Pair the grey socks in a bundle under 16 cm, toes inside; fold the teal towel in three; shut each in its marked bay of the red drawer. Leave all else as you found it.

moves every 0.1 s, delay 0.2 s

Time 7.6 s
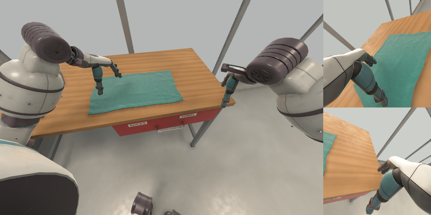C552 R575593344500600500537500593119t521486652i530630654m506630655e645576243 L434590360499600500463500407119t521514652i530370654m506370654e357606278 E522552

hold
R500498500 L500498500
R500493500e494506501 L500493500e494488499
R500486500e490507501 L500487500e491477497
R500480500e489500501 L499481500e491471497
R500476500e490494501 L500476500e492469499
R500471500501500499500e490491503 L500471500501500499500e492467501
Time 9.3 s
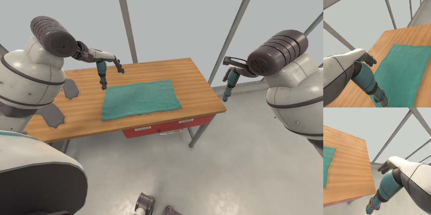C552 R578591352500600501537499593119t521486652i530630654m506630655e638592251 L437589369500600501463501407119t521514652i530370654m506370654e353600286 E522552

R500477500e492481495 L500476500e497472497
R501479500e491482494 L500479499e497472496
R500483500e490485493 L500482499e497473495
R499487500e489486491 L500486500499500500500e497475494
R500494500499500500500e489491490 L500493500e498479493
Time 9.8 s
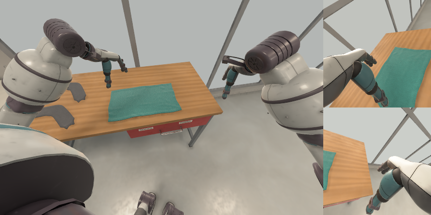C552 R581594358500600501537499593119t521486652i530630654m506630655e635596255 L440591375500600502463501407119t521514652i530370654m506370654e354598290 E522552

R500502499e490501493 L500500500499500500500e497487495
R500505499e494507497 L500503500
hold
hold
R500497500500500500500
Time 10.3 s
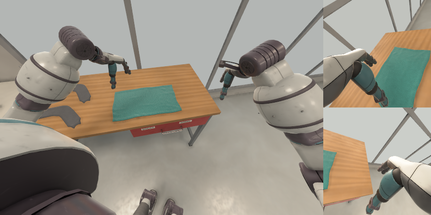C552 R582600362500600500537500593119t521486652i530630654m506630655e633601256 L441597379500600500463499407119t521514652i530370654m506370654e354598292 E522552

Rt500501500i500499500m500499500 Lt500499500i500501500m500501500
R507501497500498500500t500504501i500496501m500495500 L504501503500502500500t500496501i500504501m500505500
R517504493500496500500t500507501i500493501m500492500 L509505507500504500500t500493501i500507501m500508500
R530509489500493500500t500509501i500491501m500490500 L515510513500506500500t500491501i500509501m500510500
R540512484500491500500t500511500i500490500m500490500 L521513517500509500500t500489500i500510500m500510500
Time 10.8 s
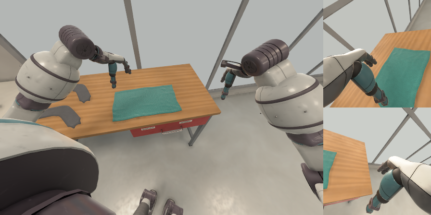C552 R586601361500600500534500594115t522490653i530625655m506626654e635601253 L443598380500600500460500408115t522510653i530375655m506374654e355598293 E522552

R546514481500490500500t500511500i500490500m500489500 L525515520501511500500t500489500i500510500m500511500
R548515480501489501500t500511500i500490500m500489500 L528518522501512500500t500489500i500510500m500511500
R548516480501488501500t500511500i500490500m500489500 L529520524500513500500t500489500i500510500m500511500
R548516480500488501500t500511500i500489500m500489500 L529519525500513499500t500489500i500511500m500511500
R549515481500488500500t500511500i500490500m500489500e518483453 L529519525501512499500t500489500i500510500m500511500
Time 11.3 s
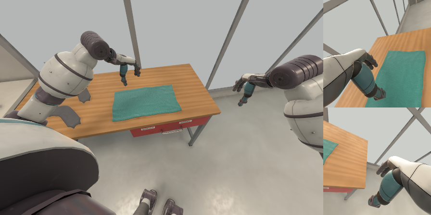C552 R609609351500600500516500599081t522507653i530609655m506609654e646599228 L456607391498600499442499418081t522493653i530391655m506391654e362600304 E522552

R549515480500489500500t500511500i500489500m500489500 L529520524501512499500t500489500i500511500m500511500
R547514481500489501500t500510500i500489500m500489500 L527518521501512499500t500490500i500511500m500511500
R543514482500490501500t500509500i500495500m500495500 L523515519501510499500t500491500i500505500m500505500
R535511486501492500500t500502500i500495500m500495500 L518511515501508500500t500498500i500505500m500505500
R525508489501494500500t500502500 L513508511501506500500t500498500
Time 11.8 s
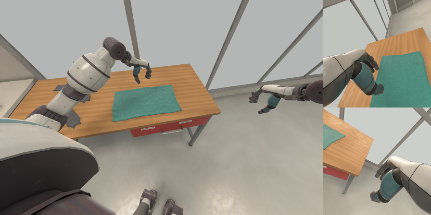C552 R633617341500600499495501600049t522523653i530593655m506593654e653590207 L470617403500600500426499433050t522477653i530407655m506407654e376605314 E522552

R514504494500497500500m500499500 L507505506i500503500m500501500
Rt500508499i500493499m500497499 L502502502t500492499i500507499m500503499
Rt500501500i500500499m500499500 Lt500499500i500500499m500501500
R499499500500500500500i500501500 Li500499500m500500501
Rt500498500m500501500 Lm500499500
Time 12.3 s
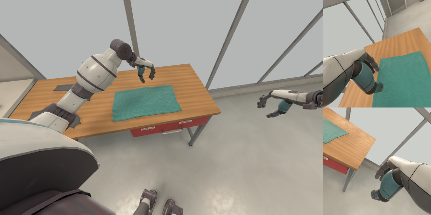C552 R641619338500600500489500599039t522528653i530587654m506589654e655588202 L474619406500600500423500437039t522472653i530413654m506411654e380607317 E522552

Rt500499500m500501500 Lt500501500m500499500 E499500
E486498
R500500500 E460493
E433488
E418486
E427488
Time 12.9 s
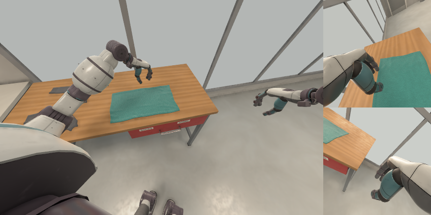C551 R626620355500600500476500597044t521526653i530590655m506590654e657589222 L452620401500600500431500427044t522474653i530410655m506410654e370607300 E515551

E453492
hold
hold
hold
hold
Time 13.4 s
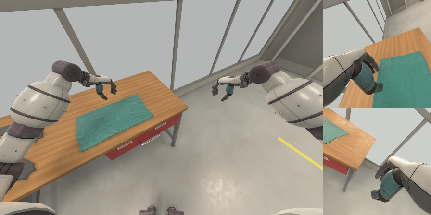C548 R591620382500600500453500588044t521526653i530590655m506590654e655590261 L411621383499600500452500412044t522474653i530410655m506410654e357608265 E500549

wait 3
B500502501
B500504502
B499506502
B499509503
B499512505
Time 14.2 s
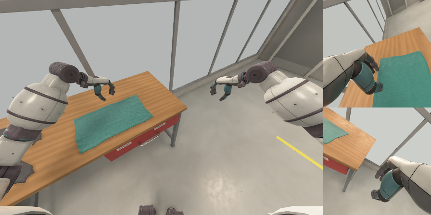C548 R590621383500600500452500588044t521526653i530590655m506590654e654590262 L410620383499600500452500412044t522474653i530410655m506410654e356608264 E500549

B498514506
B498516507
B498518507
B498520508
B498522509
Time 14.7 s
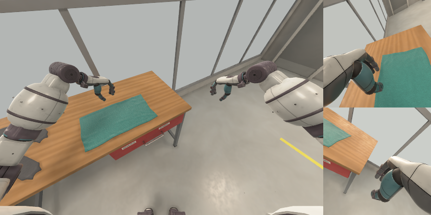C548 R590620383500600500452500588044t521526653i530590655m506590654e653590262 L411620383499600500452500412044t522474653i530410655m506410654e356608264 E500549

B497525510
B497527511
B497529512
B497530513
B496531513
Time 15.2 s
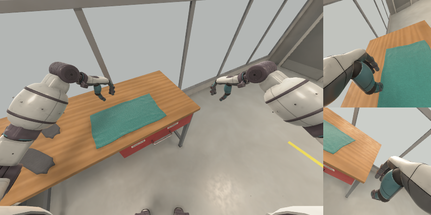C548 R590620383500600500452500588044t521526653i530590655m506590654e653590262 L411620383499600500452500412044t522474653i530410655m506410654e355608264 E500549

B496533514
B496535514
B496536515
B496537515
B495538516
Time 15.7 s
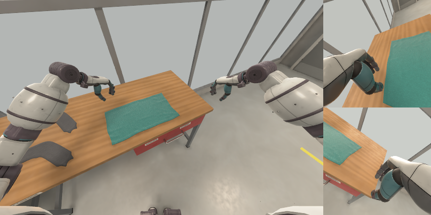C548 R590620383500600500452500588044t521526653i530590655m506590654e652590263 L410620383499600500452500412044t522474653i530410655m506410654e354608263 E500549

B495539516
B495540516
B496540516
B495541517
B495541517
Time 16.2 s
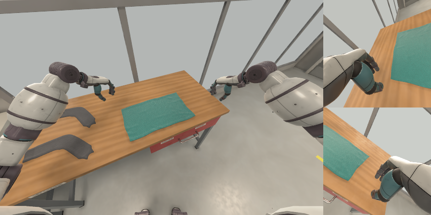C548 R590620383500600500452500588044t521526653i530590655m506590654e655590262 L411620383499600500452500412044t522474653i530410655m506410654e357608264 E500549

B495541517
B495541517
B495541517
B496540516
B496540516
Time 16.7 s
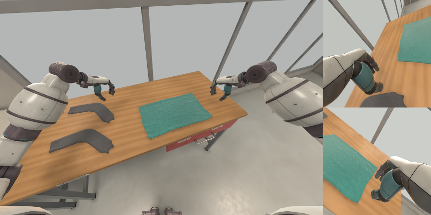C548 R590620383500600500452500588044t521526653i530590655m506590654e652590263 L411620383499600500452500412044t522474653i530410655m506410654e354608263 E500549

B495539516
B495539516
B496538516
B496537515
B496535515
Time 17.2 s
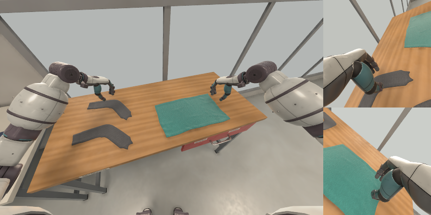C548 R590620383500600500452500588044t521526653i530590655m506590654e655590262 L411620383500600500452500412044t522474653i530410655m506410654e357608265 E500549

B496534514
B496532514
B496531513
B497529512
B497528511
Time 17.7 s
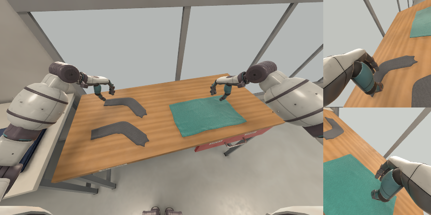C548 R590620383500600500452500588044t521526653i530590655m506590654e653590262 L411621383500600500452500412044t522474653i530410655m506410654e355608263 E500549

B497526510
B497524510
B498521509
B498519508
B498517507
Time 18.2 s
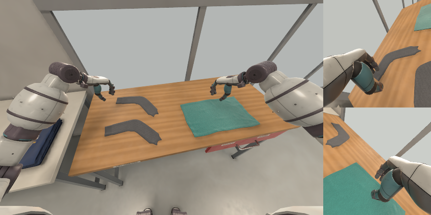C548 R591620383500600500452500588044t521526653i530590655m506590654e655590262 L411621383500600500452500412044t522474653i530410655m506410654e357608264 E500549

B498515506
B499513505
B499511504
B499508503
B499505502
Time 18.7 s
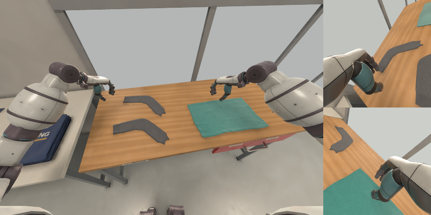C548 R591620383500600500452500588044t521526653i530590655m506590654e655590262 L411621383500600500452500412044t522474653i530410655m506410654e357608264 E500549

hold
hold
hold
hold
hold
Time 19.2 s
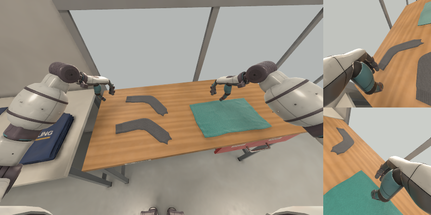C548 R590620383500600500452500588044t521526653i530590655m506590654e655590262 L411620383499600500452500412044t522474653i530410655m506410654e357608264 E500549

hold
R491502501 L502502504500502500500
R480505502500499500500 L505504509500505500500
R468509505 L509508515500507500500
R459510507500498500500 L511509519500509500500
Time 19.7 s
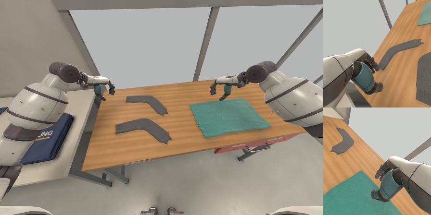C548 R586621383500600500452500588044t521526653i530590655m506590654e653591264 L411621385499600500449500414044t522474653i530410655m506410654e358608267 E500549

R453512507500498500500 L512512523500512500500
R451512506500498500500 L513512525500513500500
R450513506500498500500 L515513526500513500500
R450511507501498500500 L515512526501513500500
R449512506501498500500 L515513526501514500500
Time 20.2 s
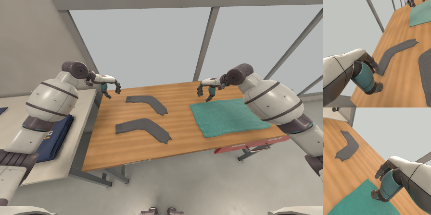C548 R562627386500600499449501586044t521526653i530590655m506590654e641601276 L418628396499600499432499426044t522474653i530410655m506410654e367609279 E500549

R449513506500498500500 L515513526501514500500
R450512507500498500500 L515513527500513500500
R450512507500498500500 L514513527500513500500
R450513506501498500500 L515513527501513500500
R450512506501498501500 L515513526501513500500
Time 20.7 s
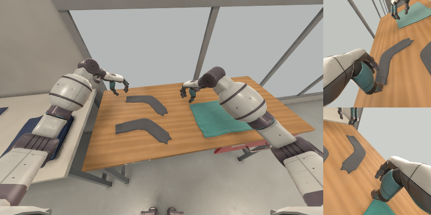C548 R535634390501600499446501584044t521526653i530590655m506590654e624610288 L426635410500600499416500446044t522474653i530410655m506410654e379607295 E500549

R450512506501498501500 L514514525500513500500
R451513506500498500500 L513515524500512500500
R453515506500498500500 L512519521501511500500
R459518505501498500500 L509523516501509501500
R471525503 L505524510
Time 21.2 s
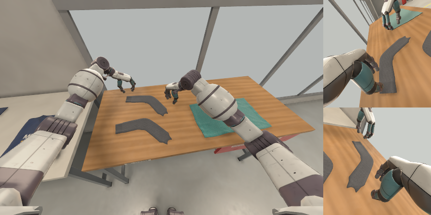C548 R509641393500600499443501582044t521526653i530590655m506590654e605617298 L433643423501600499406500467044t522474653i530410655m506410654e394602310 E500549

R483528501e489509498 L502522504
R493527500 L501519500501500500500
R499521500 L500514499
R500512500 L500507500
hold
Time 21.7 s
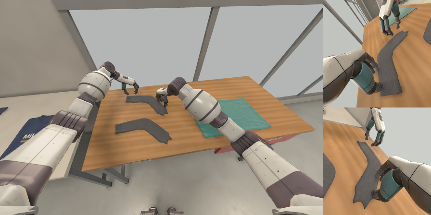C548 R500653394501600500442501582044t521526653i530590655m506590654e599621298 L435654426500600500404500471044t522474653i530410655m506410654e399603313 E500549

R500501500
L500501500
hold
hold
R500503498 L499502498
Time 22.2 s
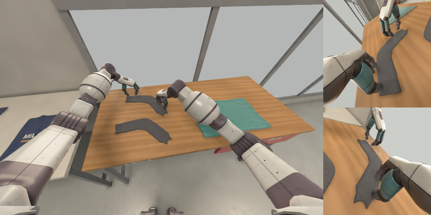C548 R500655394500600500442500581044t521526653i530590655m506590654e599622297 L435655426500600500404500471044t522474653i530410655m506410654e399603313 E500549

R498507494500499500500 L497507493
R496511491 L495511490
R495512490 L494512489
R496511491 L495511490500501500500
R496512491 L496512490
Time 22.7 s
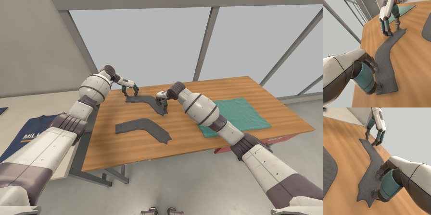C548 R499658391500600500441500581044t521526653i530590655m506590654e599624295 L433658423500600500404500471044t522474653i530410655m506410654e397606309 E500549

R497511493499500501500 L497510493
L498507496
R500508498
R500507500 L499506500
R500506500499500499500t502498501
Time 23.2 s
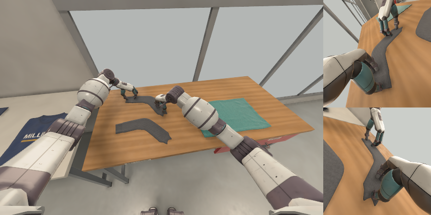C548 R497661389499600501441499581043t520527653i529591655m506590654e598626294 L432662420500600501404500472043t520474653i529410655m506410654e395608307 E500549

R500505500 Lt502501501
R500504500t502498501i501499500m500500501 L499505501i501500500
Rt502497501 L499504501t502502501
L499504500t503502501
R500503500 Li500499500
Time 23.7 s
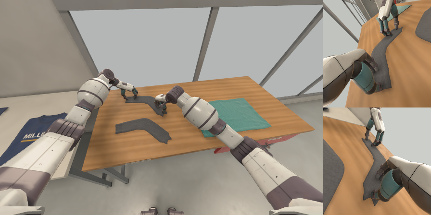C548 R497660389499600500441499581043t521527653i530590655m506590655e599625294 L432661420500600500404500472043t520473653i530410655m506410654e395608307 E500549

hold
L499503500t503503500
R500503501t500504500i500496500m500496500 Lt501497500i500504500m500503500
R499503502t500506500i500495500m500494500 L501504501t500494500i500505500m500505500
R499504503 L502504501t500495500
R498504504t500506500i500495500m500494500 L503504501t500494500i500505500m500505500
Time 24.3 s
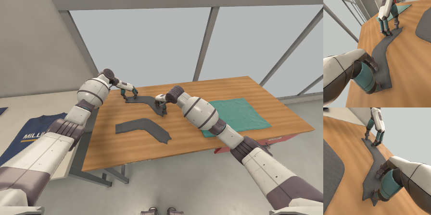C548 R497660388500600500441500581039t521527654i530587655m506587655e598625294 L432661420500600500404500472040t522472654i530412655m506412654e395608307 E500549

R498504504t500506500i500495500m500495500 L503504502t500494500i500505500m500505500
R498504504t500506499i500495500m500495500 L504505502i500505500m500505500
R499504503t500506499i500495500m500495500 L504505502t500494500i500505500m500505500
R499504503t500506500i500495500m500495500 L503505501t500494500i500505500m500505500
R498504503t500504500i500495500m500495500 L503505501t500494499i500505500m500505500
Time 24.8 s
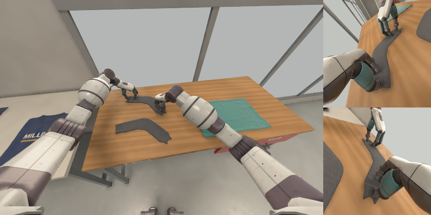C548 R496660390500600500441500581026t521534654i530581655m506580655e597625295 L433661420500600500404500472027t521466654i530419655m506419655e396608308 E500549

R498504503t500504500i500495500m500495500 L504505501t501493499i500505500m500505500
R498505504t500506500i500495500m500495500 L504505502t501494500i500505500m500505500
R499505504i500495500m500495500 L503505502i500505500m500505500
R499505503t500506500i500495500m500495500 L503505502t500496500i500505500m500505500
R499505503t500507499i500495500m500495500 L503505501t500494500i500505500m500505500
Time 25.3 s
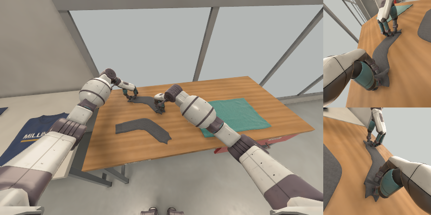C548 R495660391500600500441500581012t521540654i530573655m506572655e596625296 L435661421500600500404500472012t521459653i530427655m506426655e397608308 E500549

R498505504t500507500i500495500m500494500 L503505502t500494500i500505500m500505500
R498505504t500507500i500495500m500494500 L503505502t501494500i500505500m500505500
Rt500506500i500495500m500495500 L503506502t501493500i500506500m500506500
R500505502t500502499i500495500m500495500 Lt501497499i500506500m500506500
Rt501513496i499494498m500496498 L500505501t501495498m500503499
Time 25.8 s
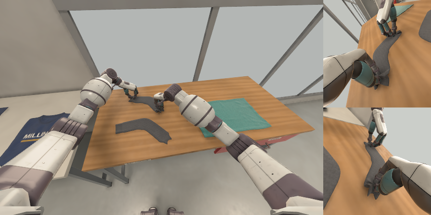C548 R494660393500600500441500581000t521546655i530565655m506565655e594625297 L437661421500600500404500472000t521454654i530433655m506433655e398608309 E500549

Rt503527490i499485493m500492495 L500506501t502480494i499511496m500505497
Rt505540483i498479489m501488493 Lt504465487i499519491m501509494
R500504501t505540481i499480489m501488494 Lt506455480i498525487m501512493
hold
hold
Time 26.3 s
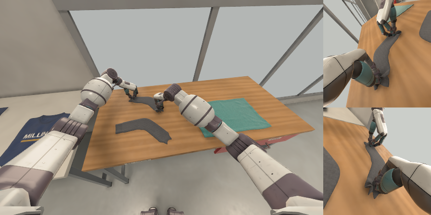C548 R494661393500600500441500581000t520553653i531561654m506560653e594625297 L437661421500600500404500472000t518454654i526436655m506438654e398608309 E500549

hold
R501496501t508534483
R501491501t506524489i499486493m502497497
R501492502t503496499i500507499m501518503
Rt503474502i501522501m500529504
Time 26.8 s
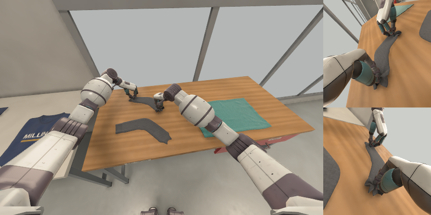C548 R494659393500600500441500581000t519555652i529563655m505559653e595624297 L437661421500600500404500472000t520452654i531436655m506437654e398608308 E500549

Rt503472502i501523501m499525502
Rt501474502i501523501m501515499
Rt500487500m501509498
Ri500505499 L500505500
hold
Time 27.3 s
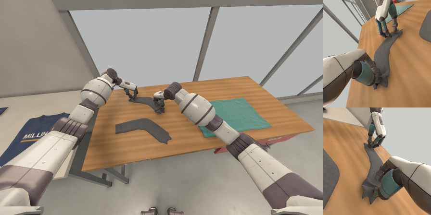C548 R494658393500600500441500581041t521527654i530590655m505588655e595624298 L437661421500600500404500472000t520452654i531436655m506437654e398608308 E500549

hold
R499502501
hold
hold
hold
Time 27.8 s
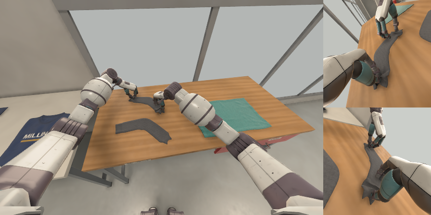C548 R494658393500600500441500581048t521523653i530592654m506593654e595624298 L437661421500600500404500472000t520452654i531436655m506437654e398608308 E500549

R500502500
R500504499
R500505499
R500505500
R500505501
R500505500
R500505500
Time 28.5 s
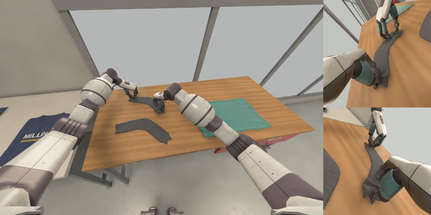C548 R494660393500600500441500581048t521523653i530592654m506593654e594625297 L437661421500600500404500472000t520452654i531436655m506437654e398608308 E500549

R500505500
R500506500t500506500i500497500m500497500
Rt500508500i500495500m500495500
hold
R500505501i500495500m500496500
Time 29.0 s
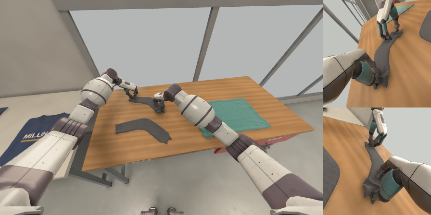C548 R494661393500600500441500581044t521526654i530590654m506591654e594625297 L437661421500600500404500472000t519452654i531436655m506437654e398608309 E500549

Rt500506499i500495500m500496500
Rm500496500
Rt500505500i500495500m500496501
Rt501504500i500495500m500496500
Ri500495500m500496500
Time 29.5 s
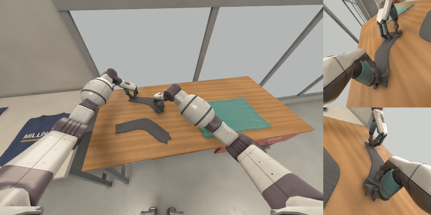C548 R494661393500600500441500581031t521532653i530584655m506584654e594625297 L437661421500600500404500472000t519452654i531436655m506437654e398608309 E500549

Rt501505500i500495500m500495500
Ri500494500
Rt500505500i500494500m500496500
Rt500505500i500494500m500495500
Rt500505500i500493500
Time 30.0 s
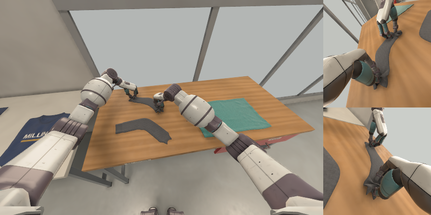C548 R494660393500600500441500581020t521537653i530577655m506578654e594625297 L437661421500600500404500472000t519452654i531436655m506437654e398608309 E500549

Rt500505500i500493499m500495500
Rt500506500i500492499m500495500
Rt500506500i500492499m500495500
Rt500506500m500495500
Rt500507499i500493499m500495500
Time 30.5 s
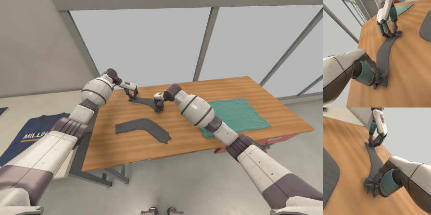C548 R494660393500600500441500581008t521542654i530570655m506572655e594625297 L437661421500600500404500472000t519452654i531436655m506437654e398608309 E500549

R500505500t500502499i500493499m500495500
Ri500496499m500494500
Ri500498499m500494499
R501505500t501510498i499493498m500497499
Rt503524492i499483494m500494496
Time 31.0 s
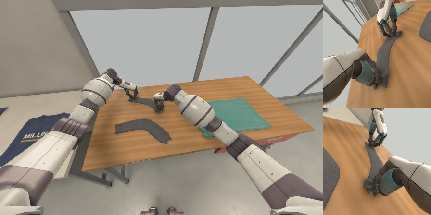C548 R494660393500600500441500581003t521542654i530565656m506566655e594625297 L437661421500600500404500472000t520452654i531436655m506437654e398608309 E500549

Rt504536485i498475489m501490494
Rt505541481i498472486m501488493
Rt505540482
Ri497473487
hold
hold
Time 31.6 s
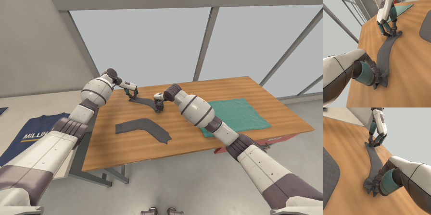C548 R494660393499600500441500581000t521545654i530564655m506564653e594625297 L437661421500600500404500472000t520452654i531436655m506437654e398608309 E500549

R500496501 L500496500
R500487501 L500486500
R499476502i498472486 L501476500
R498471501 L501471499
R498475499 L502474498
R499481499 L501481499499500500500
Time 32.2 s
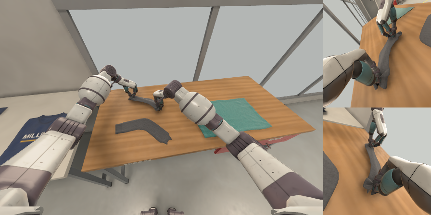C548 R493650393500600500441500581000t521545654i530565655m506564653e594622299 L437651421500600501404500472000t520452654i531436655m506437654e396606308 E500549

R499490501 L501491500
L500498501
R500502500
hold
L500500499
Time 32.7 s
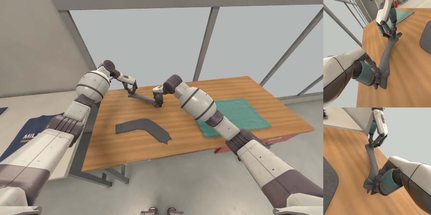C548 R493646393500600500441500581000t521545654i530565655m506564653e594621301 L438647420500600500404500472000t520452654i531436655m506437654e395605309 E500549

hold
hold
R500501499
hold
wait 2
R502500492500499500500 L500500490500499500500
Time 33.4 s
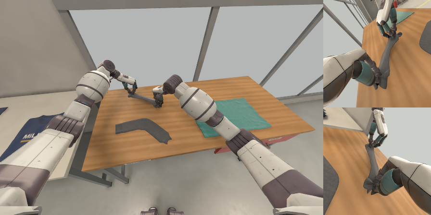C548 R493646393500600500441500581000t521545654i530565655m506564653e594621301 L438647420500600500404500472000t520452654i531436655m506437654e395605309 E500549

R503499483500498500500 L499499478500497500500
R503497472500496500500 L498497464500496500500
R504494465500495499500 L499495454500495499500
R505494460500494499500 L499496448500495499500
R506496458500494500500 L499496446499494499500
